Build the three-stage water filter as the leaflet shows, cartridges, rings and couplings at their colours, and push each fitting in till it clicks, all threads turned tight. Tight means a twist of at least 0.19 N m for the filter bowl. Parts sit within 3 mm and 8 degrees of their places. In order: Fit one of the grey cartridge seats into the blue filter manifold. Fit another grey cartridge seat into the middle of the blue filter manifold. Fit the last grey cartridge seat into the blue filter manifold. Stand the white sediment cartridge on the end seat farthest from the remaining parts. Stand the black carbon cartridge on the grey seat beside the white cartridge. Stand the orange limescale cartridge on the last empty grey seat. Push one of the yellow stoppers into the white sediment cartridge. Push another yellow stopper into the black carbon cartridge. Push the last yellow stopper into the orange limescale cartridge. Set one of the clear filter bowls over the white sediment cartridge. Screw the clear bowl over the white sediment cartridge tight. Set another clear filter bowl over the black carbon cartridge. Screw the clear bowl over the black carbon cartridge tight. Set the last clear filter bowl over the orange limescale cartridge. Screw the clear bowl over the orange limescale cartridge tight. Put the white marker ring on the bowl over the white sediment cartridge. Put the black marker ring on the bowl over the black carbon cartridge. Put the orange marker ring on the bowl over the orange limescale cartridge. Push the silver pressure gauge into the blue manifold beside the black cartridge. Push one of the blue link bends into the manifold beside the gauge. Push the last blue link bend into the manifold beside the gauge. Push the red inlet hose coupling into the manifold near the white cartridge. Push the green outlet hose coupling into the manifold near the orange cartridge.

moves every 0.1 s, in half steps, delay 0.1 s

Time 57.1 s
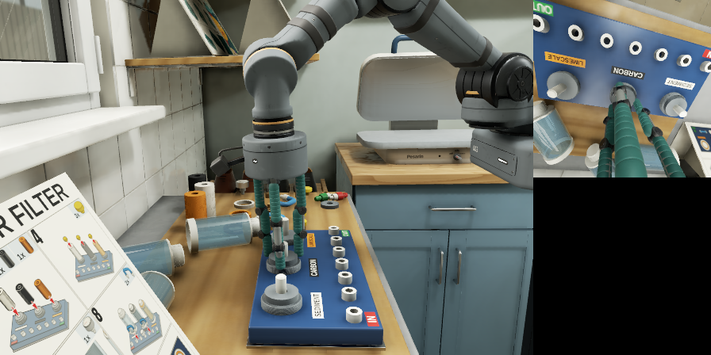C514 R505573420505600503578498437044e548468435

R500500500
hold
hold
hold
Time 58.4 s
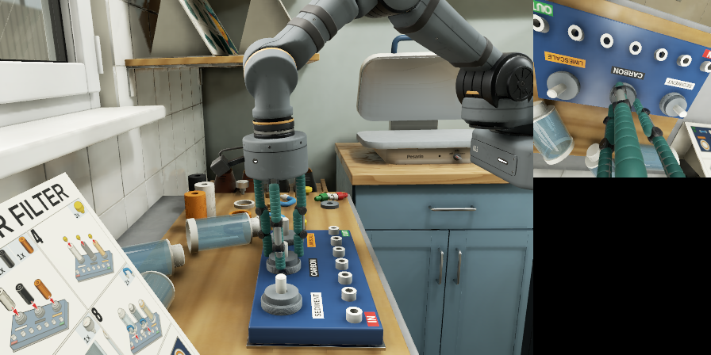C514 R505573420505600503578498437045e548468435

hold
hold
hold
hold
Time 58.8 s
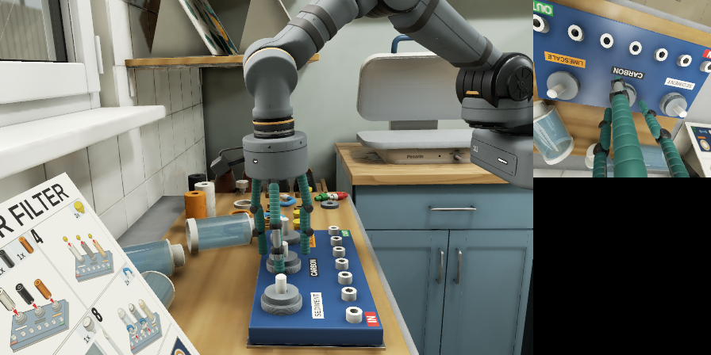C514 R505573420505600503578498437068e548468435

hold
R511476510
R523454523501498502506
R549448547
R574456570499496503500
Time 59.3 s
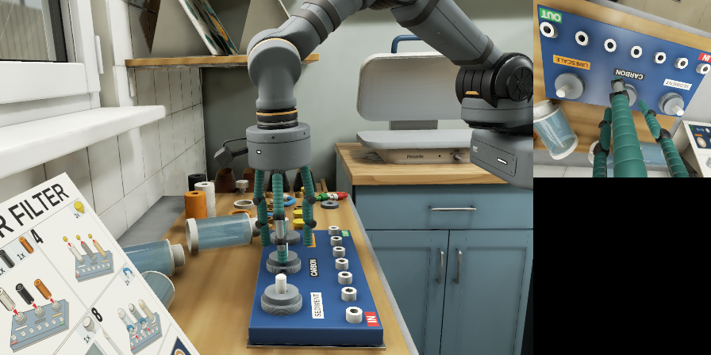C514 R508566424504600503578499438071e554459439

R585460580500494504500
R589460582502494503500
R588464585501494502500
R582470591501494502500
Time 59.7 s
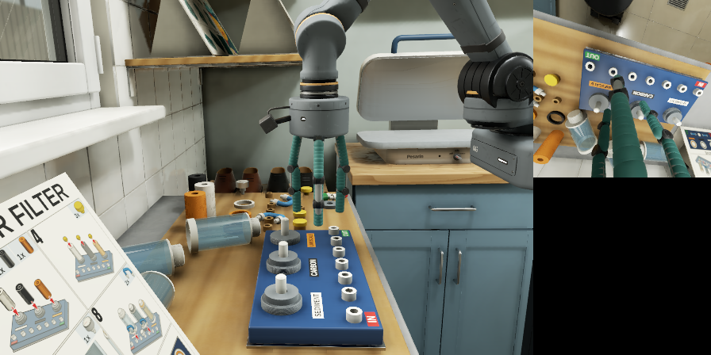C514 R526558441499600503581502441074e572443449

R577476596502494503500
R571482602502494503500
R567490607503492505500
R558496608503490505500e557488533
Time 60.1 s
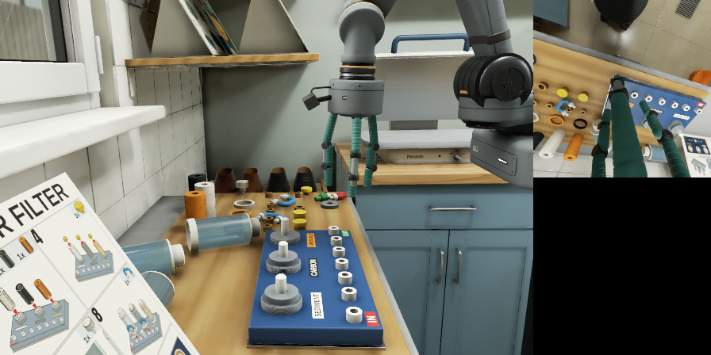C514 R543553461494600502583506445074e590436460

R546498596502490503500e539494514
R538500580502492503500e522498501
R533502571502494503500e512500497
R529508583502494503500e493502516
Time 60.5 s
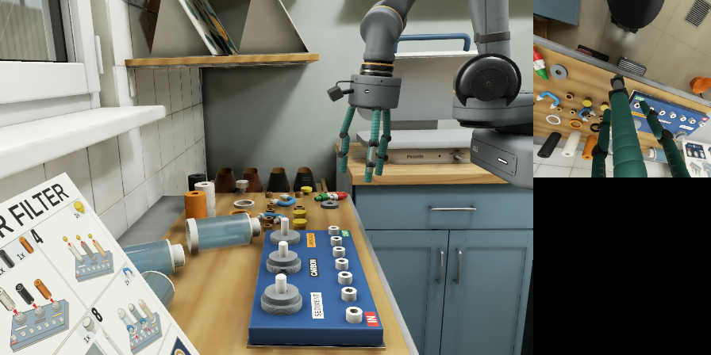C514 R552553479489599501586510450074e596436462

R521520602503492505500e474506546
R499536610503492505500e454516574
R478550611503494505500e442532593
R467560608503494505500e443544599
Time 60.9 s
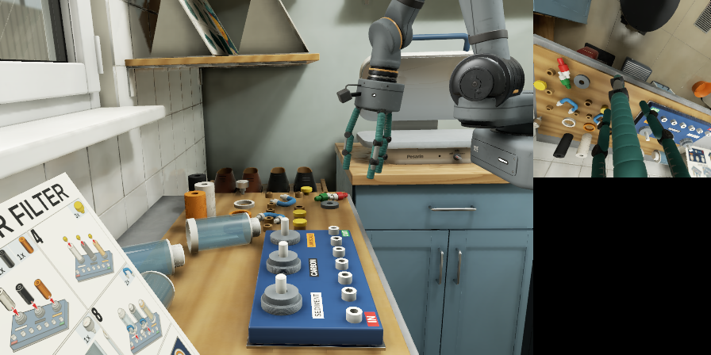C514 R554558501484599500588514456074e587439477

R464562603503494505500
R458552586499494498500
R454540563496496489500
R459528536495500487500
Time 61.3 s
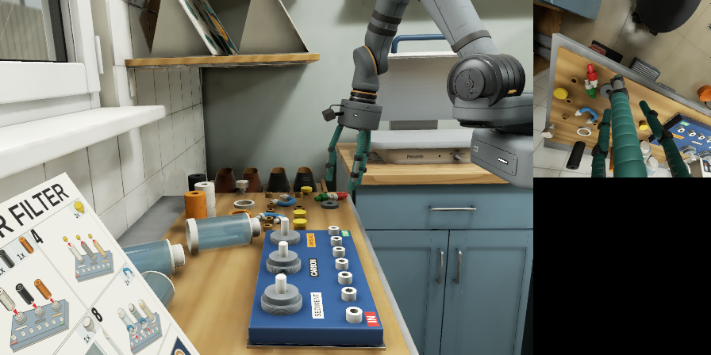C514 R546570521485599498591513459074e575449498

R473516516497500490500
R485506507499500494500
R491502505
R495502503
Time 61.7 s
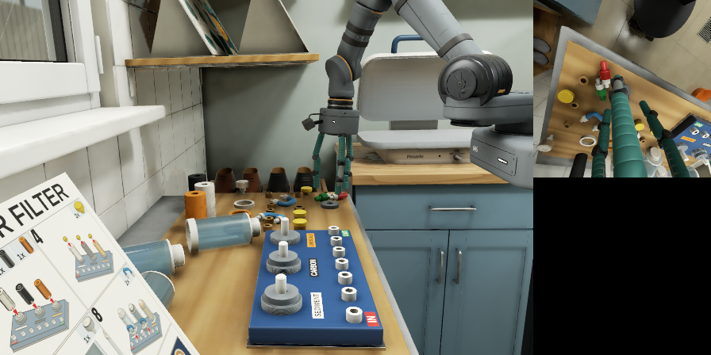C514 R542573524493600495591505459074e569453501

R498502501500500500500
hold
hold
R496520498
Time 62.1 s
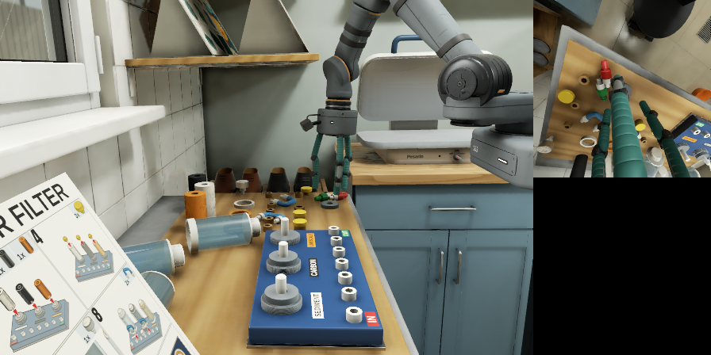C514 R541574525493600495591504459074e569453502

R494540494500502500500
R493546492
R492536495
R496520498
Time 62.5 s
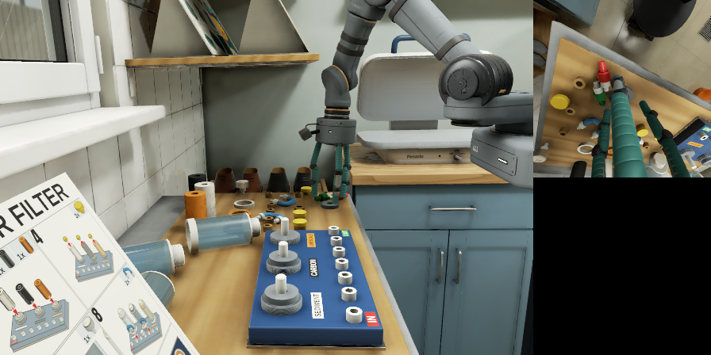C514 R540581524493600495591504458074e565458505

R499506498
hold
R500500500500500500460
hold
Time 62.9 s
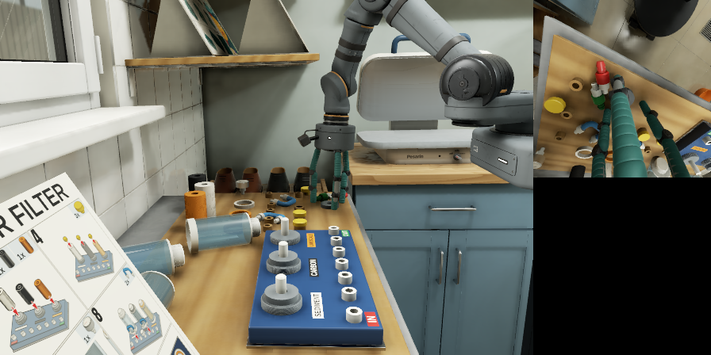C514 R539583524493600495591504459074e565459505

hold
hold
hold
hold
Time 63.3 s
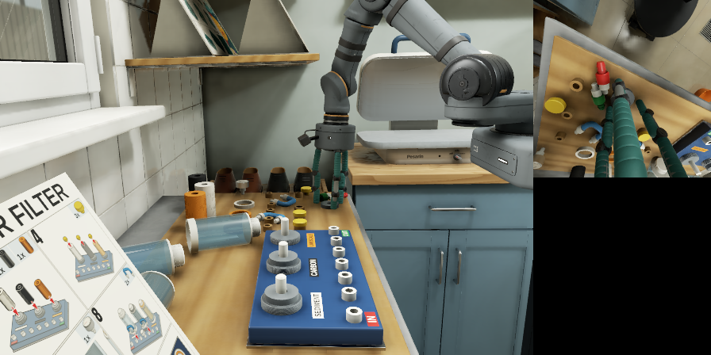C514 R540583524493600495591504459054e565459505

hold
hold
hold
hold
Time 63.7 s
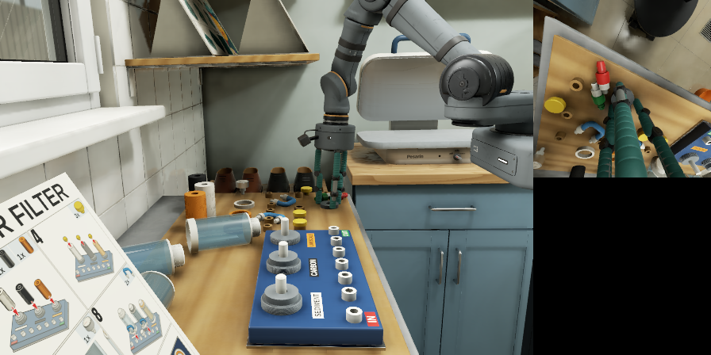C514 R539583524493600495591504459044e564459505

hold
hold
R499480491501498502500
R496464477502498503500
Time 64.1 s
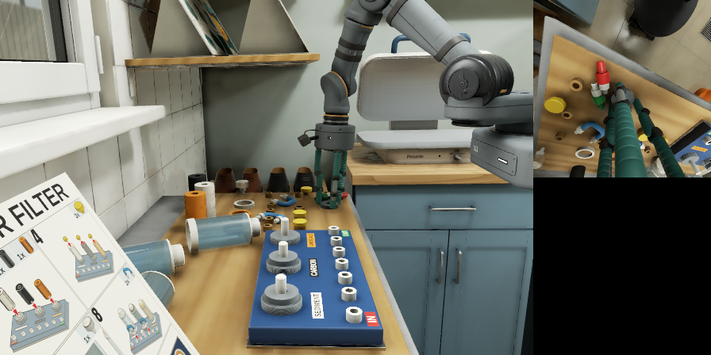C514 R539583524493600495591504459044e565459505

R491474438504496507500
R482496404505492509500
R473496388503490510500
R464482386501488509500
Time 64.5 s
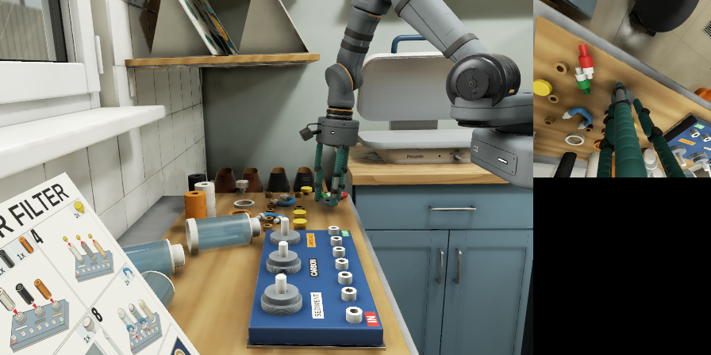C514 R536578508488599498592511463044e567453489

R456474391497488507500
R448472394495488503500
R444468396495488499500
R445464397495488496500
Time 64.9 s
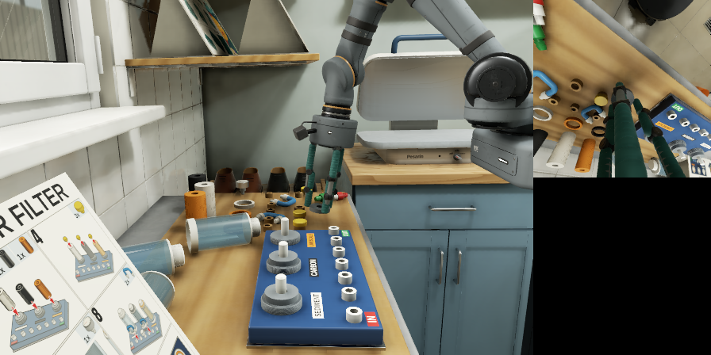C514 R527573485484599495595514471044e566450473

R445458400497488495500
R446454402499490494500
R447454404499490491500
R450460409498490492500
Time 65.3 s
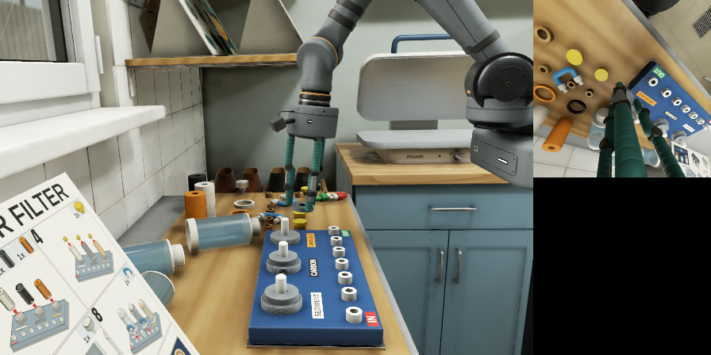C514 R516565466489599494597509478044e564449463

R460480429498492497500
R473498455499496498500
R488510479
R496514493
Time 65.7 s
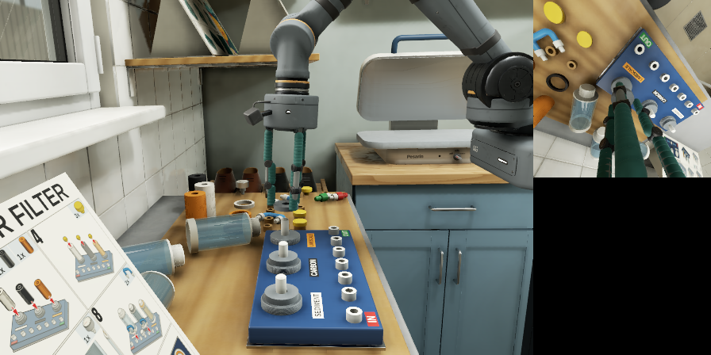C514 R508560450494600494598505483044e559452454

R500514500
R501508502
hold
hold
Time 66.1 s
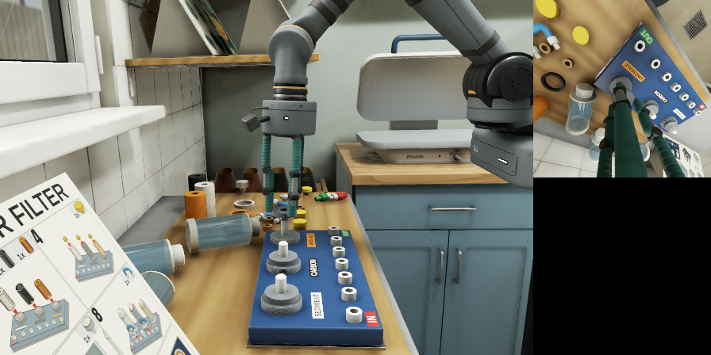C514 R508562450494600493598505483044e559453454

hold
R500502500
R500508500499500498500
R500512500
R500512500
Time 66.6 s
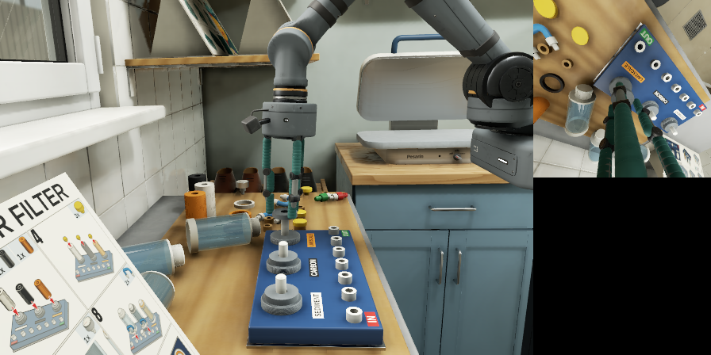C514 R508564450495600493599504483044e558454455

R501510502
R500510500
R500512500
R500512500
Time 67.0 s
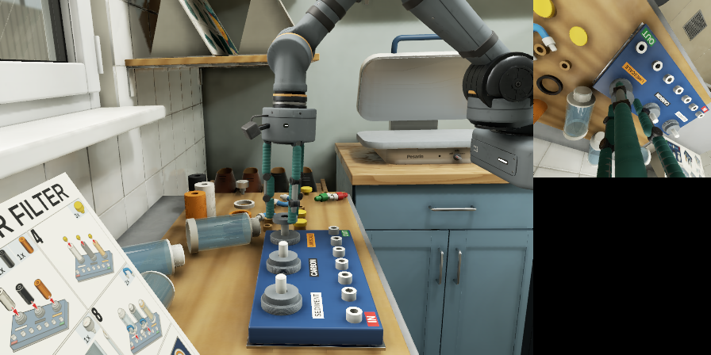C514 R508566450495600493599504483044e557455455

R500512500
R500510500
R500510500
R500510500
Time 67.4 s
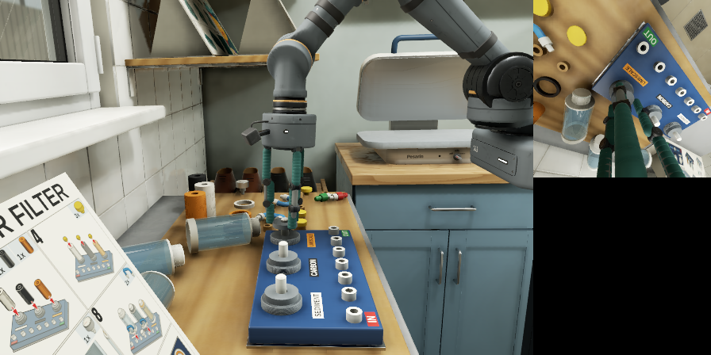C514 R508569450495600493599504483044e555456455

R500512500
R500512500
R500512500
R500510500
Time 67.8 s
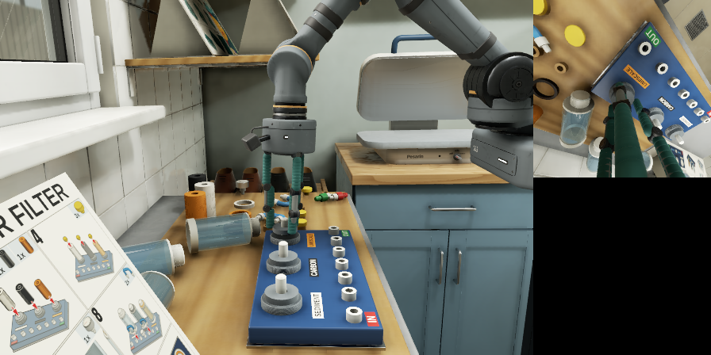C514 R508571450495600493599504483044e554457455

R500510500
R500510500
R500510500
R500500500
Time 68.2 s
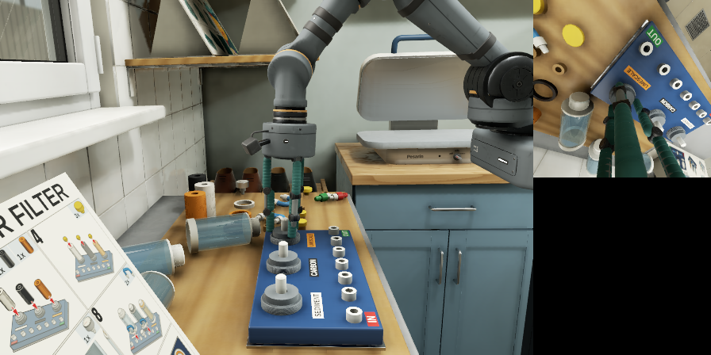C514 R508572450495600493598504483044e554458455

hold
hold
hold
hold
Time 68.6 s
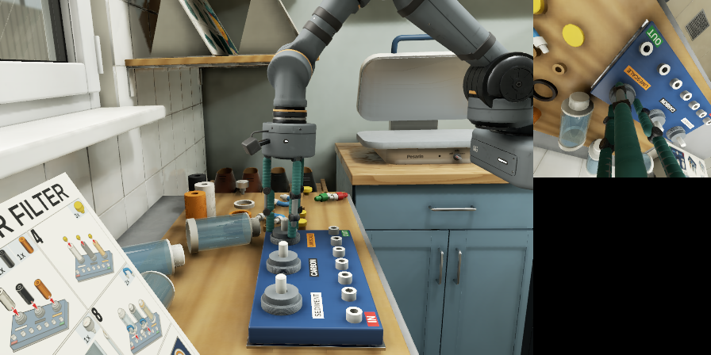C514 R508572450495600493598504483044e554458455

hold
R500500500500500500524
hold
hold
hold
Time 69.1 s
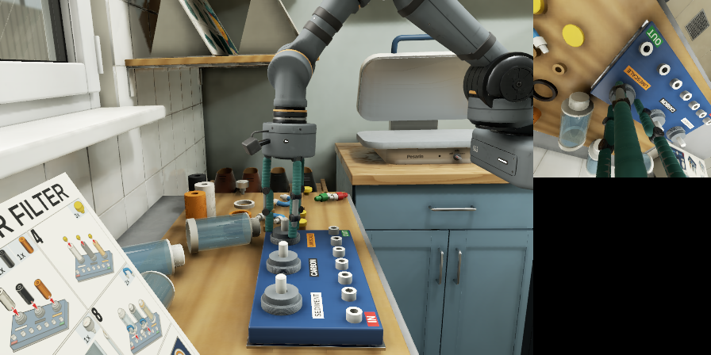C514 R508572450495600493598504483052e554458455

hold
hold
hold
hold
R495478510501500502500
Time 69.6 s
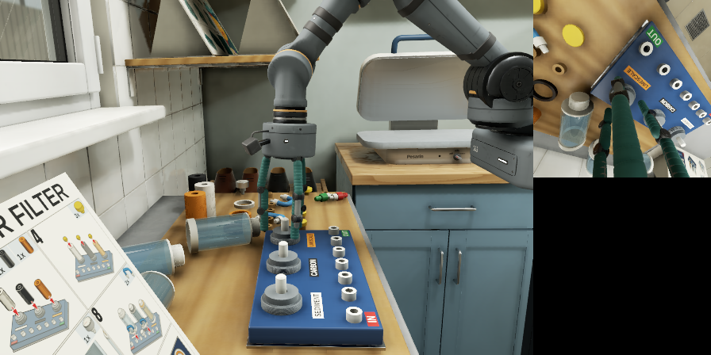C514 R508572450495600493598504483068e554458455

R483454526502502508508
R459446552502508520500
R440450575503512528500
R429454584505512527500
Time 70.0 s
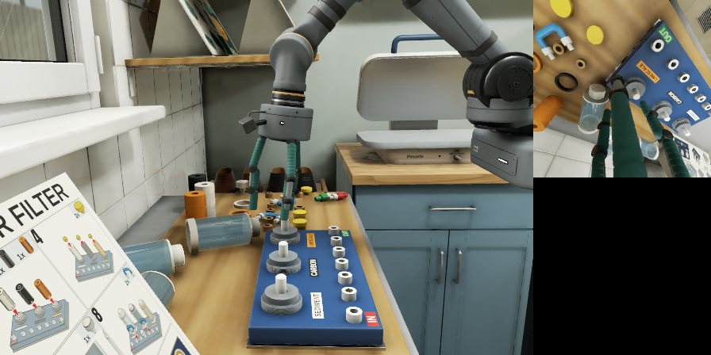C514 R500562460481598495596517479076e559453459

R427458588505512525500
R425464589505514520500
R426470591507514515500
R428480590508512505500
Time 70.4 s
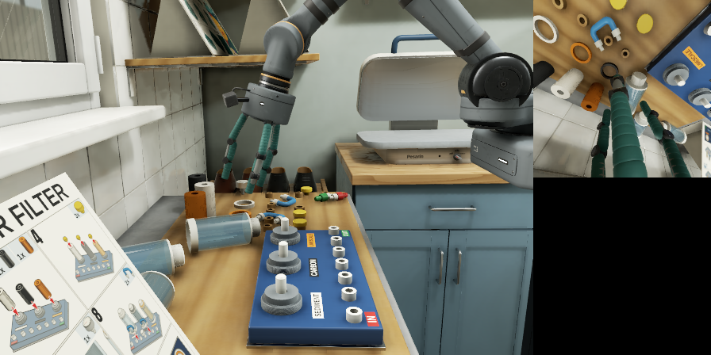C514 R484554480467594502590532471076e557453468

R431488591506512499500
R429494592505514492500
R432500590504514488500
R445510568504510491500
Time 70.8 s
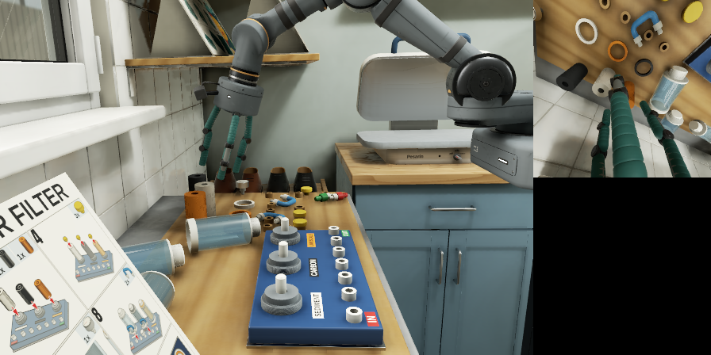C514 R471552497473596508589528464076e547461476

R463518543502506496500
R479518520
R490514506501500502500
R494510501
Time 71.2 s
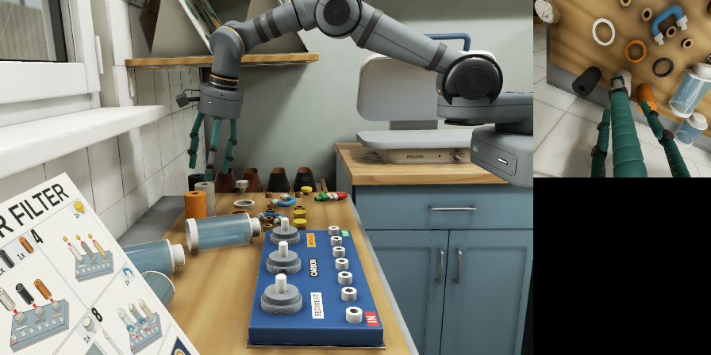C514 R464556505477597510588525461076e537472485

R497506502
R498504501
hold
hold
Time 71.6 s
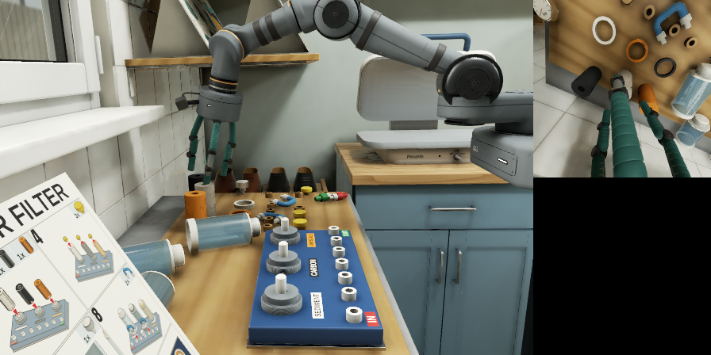C514 R463557506477597510588526461076e536474485

hold
R494520501
R489542504
R487548505
R489540504501502502500
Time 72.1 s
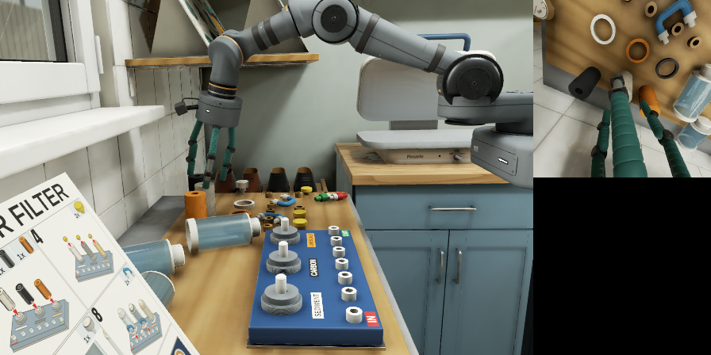C514 R462563506477597510588525461076e534478486

R494522501
hold
hold
R501498502500500500460
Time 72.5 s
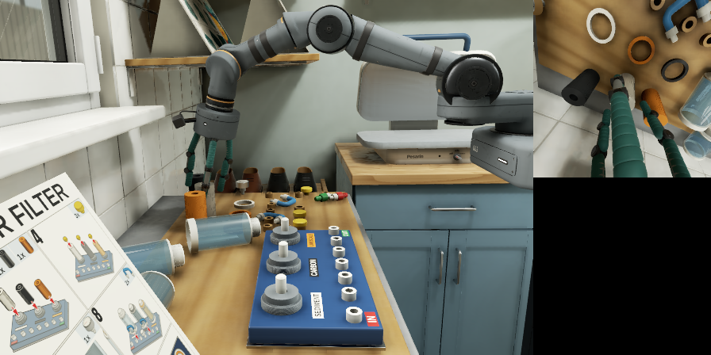C514 R461567506476596511588526460076e533480486

hold
R500500500
hold
hold
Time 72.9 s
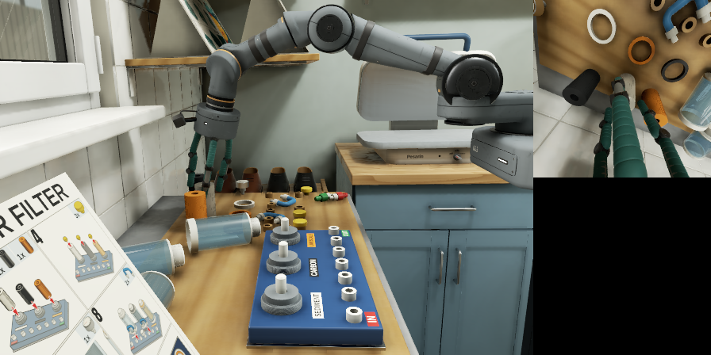C514 R461567507476597511588526460061e533480486

hold
hold
hold
hold
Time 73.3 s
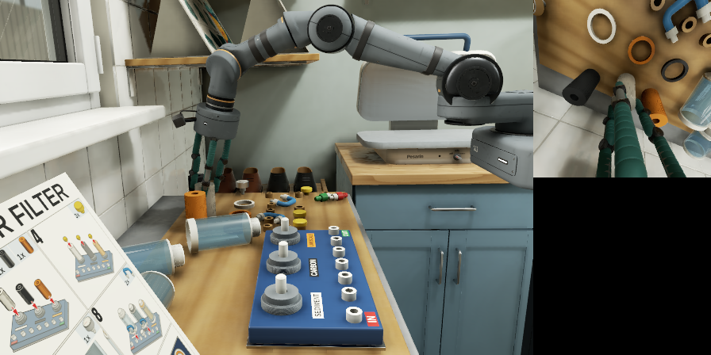C514 R461567507476597511588526460046e533480486

hold
hold
hold
R504472495500496500500
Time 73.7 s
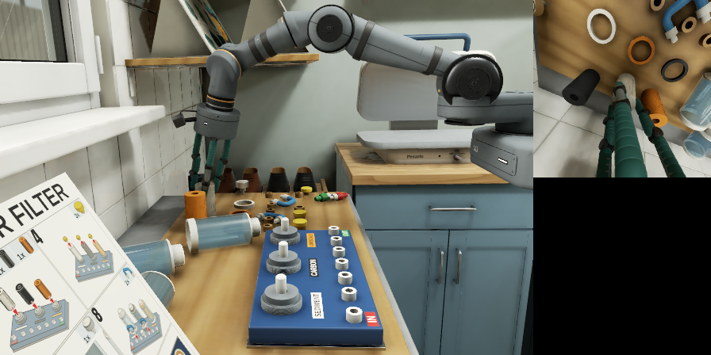C514 R461567507476597511588526460046e533480486

R515446486499490498500
R541442456496468493500
R564456424494446490500
R561462403495434491500
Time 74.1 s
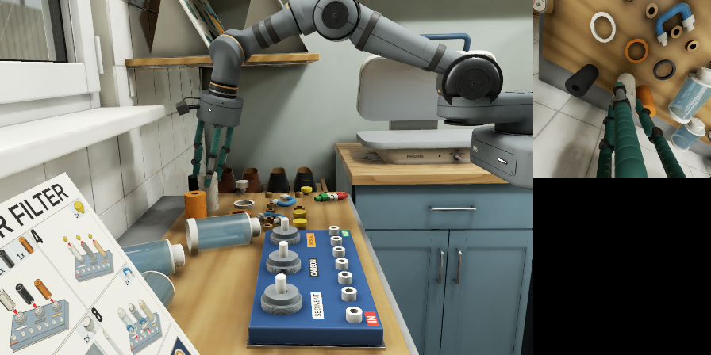C514 R465558502477597507592524470046e537472484

R548462394494430494500
R535460388493426497500
R530458386493426500500
R529462385494426501500
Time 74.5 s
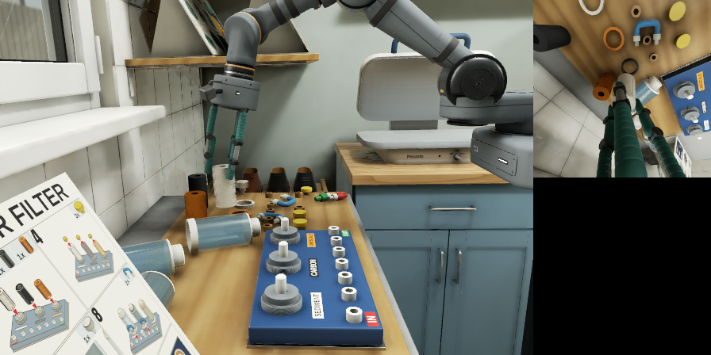C514 R476549477481598491594521526046e547458475

R531470384497426502500
R533482380499426503500
R535492379499428503500
R536496378499432503500
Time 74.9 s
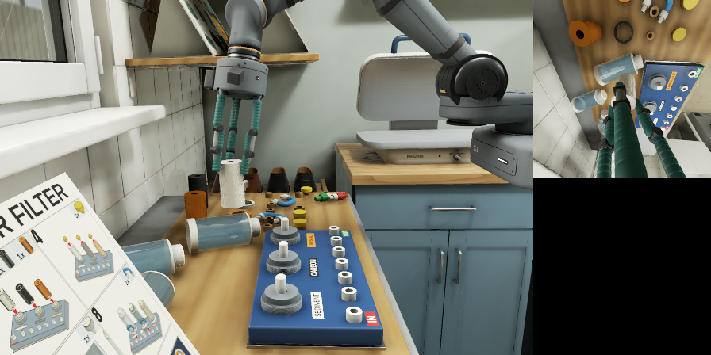C514 R483543452487597480566524571046e549455466

R538496381499438503500
R540496380499438503500
R540496380501440502500
R538498384500442500500
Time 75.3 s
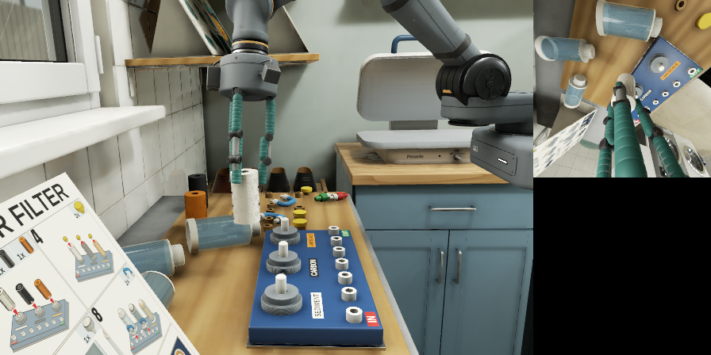C514 R492542426495597476525524594046e550456454

R538498384498442501500
R539498383498442501500
R537498387500446500500
R528506411500458500500
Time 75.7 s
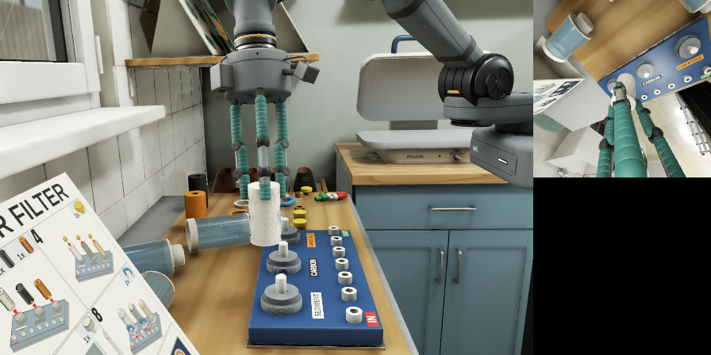C514 R499542404505597476488524596046e549460444

R520516439498472501500
R510520473498486501500
R502516492
R500512500
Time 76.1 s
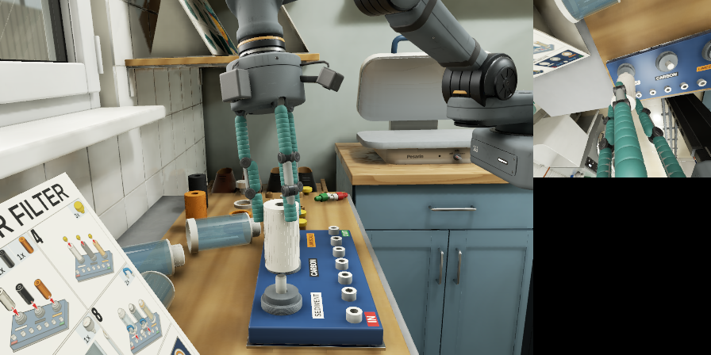C514 R504545390510597479465523591046e548467434

R498508501
hold
hold
hold
